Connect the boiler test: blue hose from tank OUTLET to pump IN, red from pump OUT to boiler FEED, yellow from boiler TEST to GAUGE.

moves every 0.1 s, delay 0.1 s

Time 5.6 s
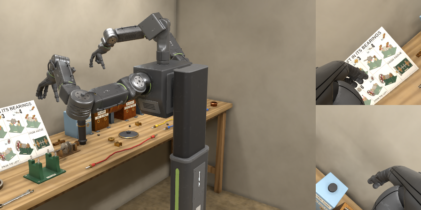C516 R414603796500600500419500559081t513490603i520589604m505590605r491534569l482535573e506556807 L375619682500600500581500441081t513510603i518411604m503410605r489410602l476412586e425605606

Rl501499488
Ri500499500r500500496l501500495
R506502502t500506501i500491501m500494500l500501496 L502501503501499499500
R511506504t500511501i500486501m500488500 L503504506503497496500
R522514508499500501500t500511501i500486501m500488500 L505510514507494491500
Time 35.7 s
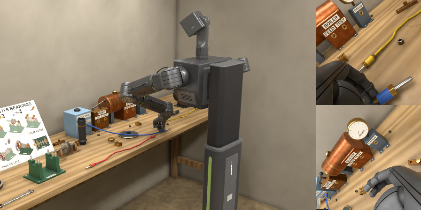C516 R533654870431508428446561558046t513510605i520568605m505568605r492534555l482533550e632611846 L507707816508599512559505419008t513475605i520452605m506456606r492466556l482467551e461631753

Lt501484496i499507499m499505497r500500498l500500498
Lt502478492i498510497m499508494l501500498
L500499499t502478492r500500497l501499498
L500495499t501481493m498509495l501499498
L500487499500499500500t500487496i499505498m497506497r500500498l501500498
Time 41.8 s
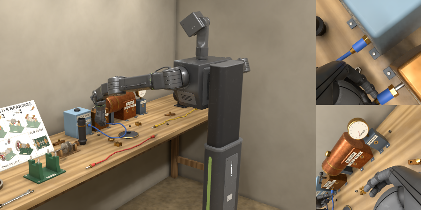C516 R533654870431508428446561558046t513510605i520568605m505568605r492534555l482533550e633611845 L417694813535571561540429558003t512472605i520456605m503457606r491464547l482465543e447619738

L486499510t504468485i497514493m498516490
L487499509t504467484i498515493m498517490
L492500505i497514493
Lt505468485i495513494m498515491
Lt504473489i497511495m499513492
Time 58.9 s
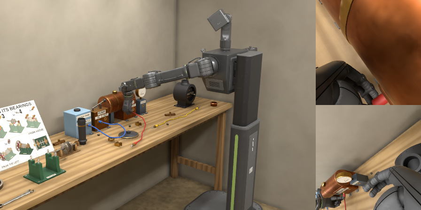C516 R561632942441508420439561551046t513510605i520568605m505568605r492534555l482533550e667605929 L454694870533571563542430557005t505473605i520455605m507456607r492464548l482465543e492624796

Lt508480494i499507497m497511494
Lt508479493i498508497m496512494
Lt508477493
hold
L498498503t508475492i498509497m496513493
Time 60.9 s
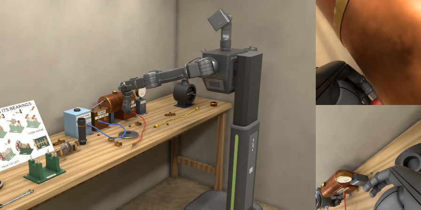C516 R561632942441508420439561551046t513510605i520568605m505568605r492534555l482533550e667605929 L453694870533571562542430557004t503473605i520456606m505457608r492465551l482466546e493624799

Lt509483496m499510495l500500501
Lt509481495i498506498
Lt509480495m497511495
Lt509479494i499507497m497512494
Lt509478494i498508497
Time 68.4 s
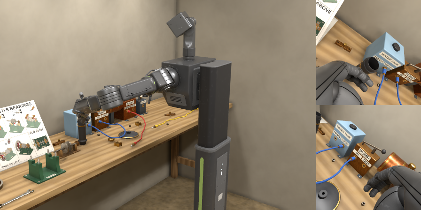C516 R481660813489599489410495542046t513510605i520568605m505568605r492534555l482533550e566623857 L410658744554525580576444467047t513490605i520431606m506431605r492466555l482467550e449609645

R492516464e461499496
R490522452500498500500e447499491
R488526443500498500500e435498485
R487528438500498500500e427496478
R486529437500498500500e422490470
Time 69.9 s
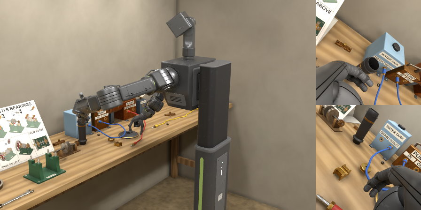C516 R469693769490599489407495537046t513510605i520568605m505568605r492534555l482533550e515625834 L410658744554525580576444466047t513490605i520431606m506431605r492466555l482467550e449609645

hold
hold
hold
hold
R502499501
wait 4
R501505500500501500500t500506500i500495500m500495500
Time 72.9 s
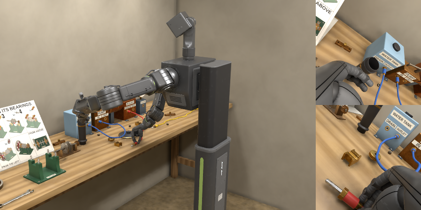C516 R470707768490599490409495541006t513527605i520546605m506544606r492534555l482533550e516634830 L410658744554525580576444466047t513490605i520431606m506431605r492466555l482467550e449609645

hold
R502499500m500494497l501500498
R502495500r500500498l500500498
R501488501500501500500r500500498
R499477505499503499500r500500498l500500498
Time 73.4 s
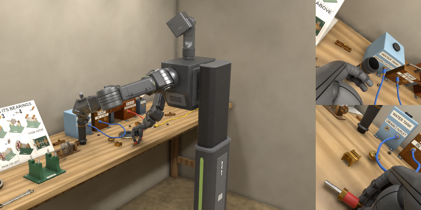C516 R470706768490599490409495541005t513528605i520545606m506544606r492534552l483533547e516634830 L410658744554525580576444466047t513490605i520431606m506431605r492466555l482467550e449609645

R496467510498506498500r500500498e499480511
R492459520497512496500e498469515
R487454529495517493500t500513496r499501498l500501499e494453515
R484455538493523491500t501515495i499494497m499493496l500501499e492439514
R483459541492527490500t501517494i499493497m499492496l500501499e492435510
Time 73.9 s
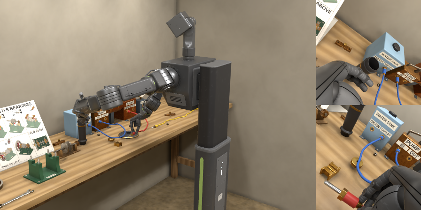C516 R467692775493599487416502553005t513528605i520545606m506544606r492534549l482533545e516625834 L410658744554525580576444466047t513490605i520431606m506431605r492466555l482467550e448609645

R483467541491529490500t501519494i499492497r500501499l500501499e496440508
R484475540490530491500t501520493i498491497m499490495l500501499e499450506
R485481538489531492500t501522492i497491496r500501499l500501499e501459502
R485484536488531492500i497491496m499489494r500501499e503468503
R485487534488530493500t501520493m499490495e505481504
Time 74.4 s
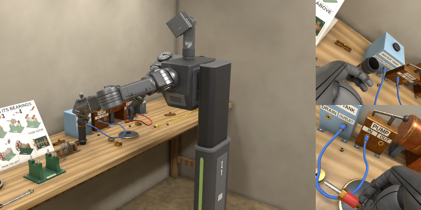C516 R460681791498597474445521581004t513528605i520545606m506545606r492535548l482535543e514602838 L410658744554525580576444466047t513490605i520431606m506431605r492466555l482467550e449609645

R484489533487530494500t501520493r500501499e507490506
R484494531487530497500
R484496529487530499500t501522491i498490496m498489494
R484499526486529501500
R483501526486530502500
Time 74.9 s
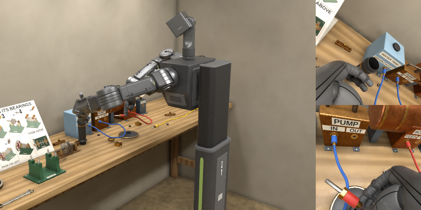C516 R453677803489590459485540590004t514528605i519545606m506545606r492536547l482535543e517598841 L410658744554525580576444467047t513490605i520431606m506431605r492466555l482467550e449609645

R483501525486530503500
R483501524486530502500
R483501524486530503500e504512503
R483502523486529503500e503513502
R484503523486529503500e504516502
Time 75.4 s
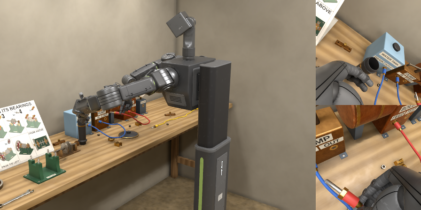C516 R445678813467580450520557579004t514528605i519545605m506544606r492536547l482535543e520604843 L410658744554525580576444467047t513490605i520431606m506431605r492466555l482467550e449609645

R484505522487527503500
R486511519489523502500
R488518515492517502500
R491527511495511501500
R493531508
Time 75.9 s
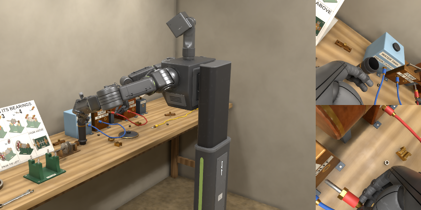C516 R437682821448571452541570559004t513528605i519545605m506544606r492536547l482535543e521611843 L410658744554525580576444467047t513490605i520431606m506431605r492466555l482467550e449609645

R495532506
R497527504
R499517502
hold
hold
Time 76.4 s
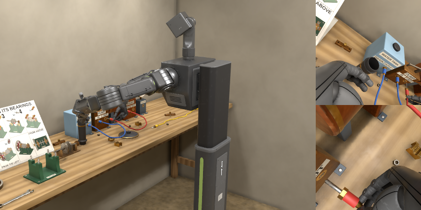C516 R435693823447570453543571556004t513528605i519545605m506544606r492536547l482535543e519619840 L410658744554525580576444467047t513490605i520431606m506431605r492466555l482467550e449609645

hold
R502501501
R501502502
R501503503
hold
R499501503
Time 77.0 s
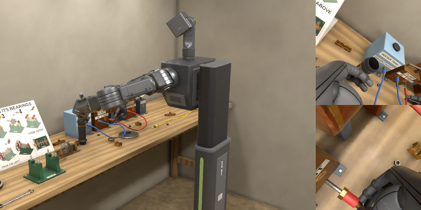C516 R435694823447570453543571556004t513528605i519545605m506544606r492536547l482535543e519619839 L410658744554525580576444466047t513490605i520431606m506431605r492466555l482467550e449609645

R497501504
R495500505
R493500506
R495499505
hold
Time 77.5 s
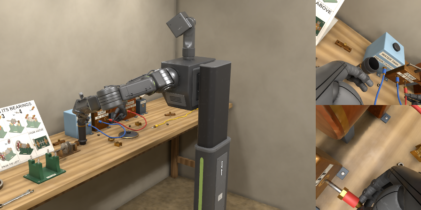C516 R433694825447570453543570556004t513528605i519545605m506544606r492536547l482535543e517620838 L410658744554525580576444466047t513490605i520431606m506431605r492466555l482467550e449609645

hold
hold
hold
R499499501t502530487i497486494m498486492
R497498503t503533484i497485493m498484490
R494498505
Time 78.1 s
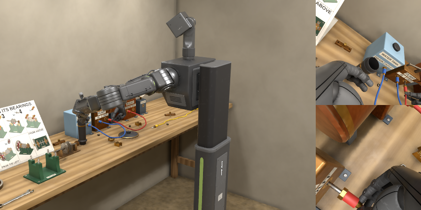C516 R432694826447570453543571556004t513528605i519545606m506544606r492536547l482535543e517621837 L410658744554525580576444466047t513490605i520431606m506431605r492466555l482467550e449609645

R492499507
R490499508t503526489i500488495m500488493
R488499511t503528488i500487494m500487492
R487499511t504530486i498486494m500485492
R487499512t504533484i496485493m499484490
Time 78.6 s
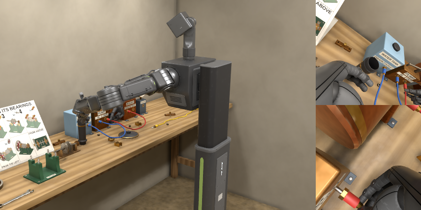C516 R429694828447570453543570556004t513528605i520545605m505544606r492536547l482535543e514622834 L410658744554525580576444466047t513490605i520431606m506431605r492466555l482467550e449609645

R489500509
hold
hold
hold
hold
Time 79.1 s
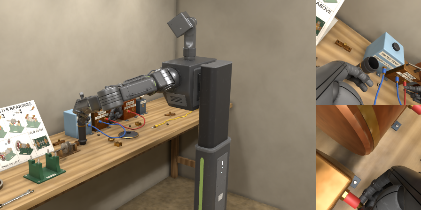C516 R427694830447570452543570556004t512528605i519545605m505544606r492536547l482535543e511623830 L411658744554525580576444466047t513490605i520431606m506431605r492466555l482467550e448609646

hold
R497498504t504532484 L504500507500500499500
R499498503t503522491i499494497m500493495r500499501l500500501 L510499514501501498500
R503496503t501500498i501511500m501511499r500498505l500499503 L521498526502502497500
R507493503t500483499i502521500m500522499r500498507l500498504 L531497537504502495500
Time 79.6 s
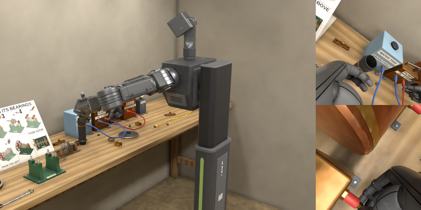C516 R427694830447570453543570556004t513529605i519546605m505545606r492535547l481535544e511623831 L412658746555524580575444466047t513490605i520431606m506431605r492466555l482467550e448609646

R513486507500499501500t501479499i501519500m500524499r500499506l501498505e512486519 L542495546505503494500
R520478507501497501500t500481500i500516499m499515500 L548493551505503493500
R523465507504492502500t500492500i499507500r500500502l501499502 L548493548505503494500
R524456505508485502500t500499500m500501500r500500502l500500501 L541493542505503495500
R523450502512477503500l500500501 L527496528
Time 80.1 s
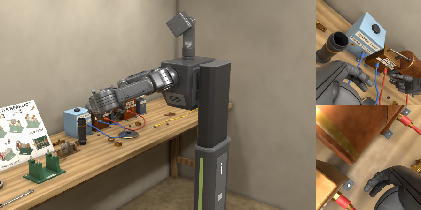C516 R432686833448571452539570560047t513509604i520569605m505569605r492534555l482533549e517617839 L429656765559514579569440459047t513490605i520431606m506431605r492466555l482467550e444614652

R522450499516470504500
R528459499518466505500
R536471501519464505500e534473523
R547487505520463505500e543481524 L502499500
R555499509520463505500e548487523
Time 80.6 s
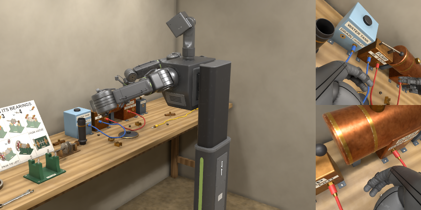C516 R444670833464580451504553585046t513510604i520569606m505569605r492534556l482533550e529604849 L434655770561511579567439457047t513490605i520431606m506431605r492466555l482467550e442616655

R560507512520463505500e555493522
R562511512519463505500e558497519
R562512511519463505500e562500516
R562512511519463505500e563503511
R562512511520463505500e565502507
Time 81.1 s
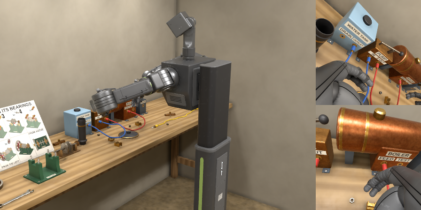C516 R468674838481591462454526585046t513510604i520569606m505569605r492534556l482533550e552600858 L434655770561511579567439457047t513490605i520431606m506431605r492466555l482467550e441616655

R562512511520463505500
R561514510519464505500
R559517509518466505500e569514491
R551523508516471504500e557517489
R541530506513477503500e542520489
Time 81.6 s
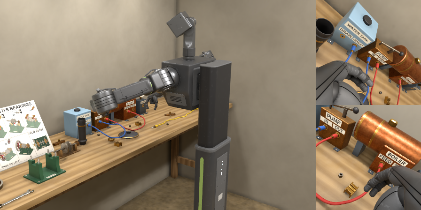C516 R493680843489598481417501555046t513510604i520569606m505569605r492534556l482533550e580603858 L434655770561511579567439457047t513490605i520431606m506431605r492466555l482467550e441616655

R526536504508485502500e519517494
R515536503504491501500
R506527501502496500500
hold
hold
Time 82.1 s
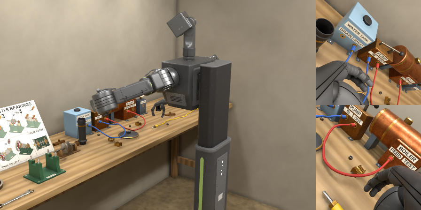C516 R502693845490599489408495539046t513510604i520569606m505569605r492534556l482533550e590610856 L434655770561511579567439457047t513490605i520431606m506431605r492466555l482467550e441616656

hold
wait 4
L501500500
hold
hold
R501500499500503500500 L501499500
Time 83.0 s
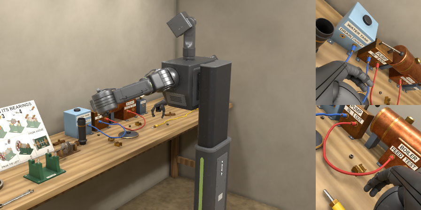C516 R502693845490599489408495539046t513510604i520569606m505569605r492534556l482533550e589610856 L434655770561511579567439457047t513490605i520431606m506431605r492466555l482467550e441616656

R501499498500506500500 L501499500
R501499497500510500500
R502499497500514500500
R502500496500517500500
R503500496500517501500
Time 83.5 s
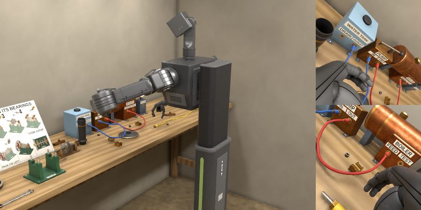C516 R502693844489599490413495550046t513510604i520569606m505569605r492534556l482533550e589611856 L434655770561511579567439457047t513490605i520431606m506431605r492466555l482467550e441616656

R502499497500513501500
hold
hold
hold
hold
hold
